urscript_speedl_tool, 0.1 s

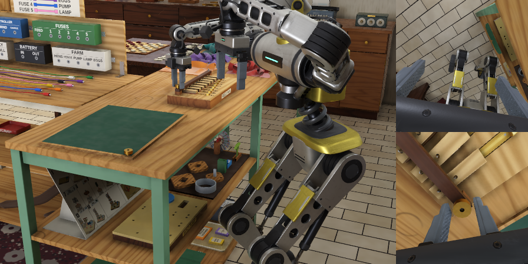R -77 529 1960, 0 100 0, 66 0 -75, 36. L 88 331 1282, 0 100 0, -38 0 92, 110. Base. Camera 1371, 0 35 94, 100 -1 0

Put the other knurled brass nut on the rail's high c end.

speedl(in_tool([0.000, 0.000, -0.045, 0.00, 0.00, 0.00]), a=5) # right
rq_move(172) # right
speedl(in_tool([0.000, 0.000, 0.000, 0.00, 0.00, 0.00]), a=5) # left
rq_move(0) # left
set_base([0.000, 0.000, 0.00])
